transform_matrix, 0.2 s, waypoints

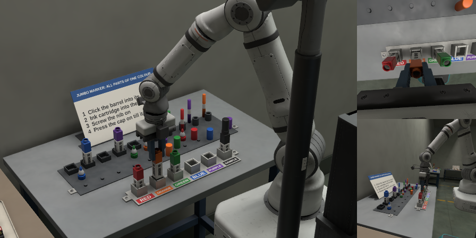R 412 232 115, 0 0 -100, 7 -100 0, 23. Base. Camera -820 907 1036, 74 -45 -49, -52 -85 -1
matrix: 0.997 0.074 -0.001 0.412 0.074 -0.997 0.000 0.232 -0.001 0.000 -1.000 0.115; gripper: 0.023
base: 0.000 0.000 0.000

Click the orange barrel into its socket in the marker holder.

matrix: 0.997 0.074 0.000 0.413 0.074 -0.997 0.000 0.232 0.000 0.000 -1.000 0.098; gripper: 0.000
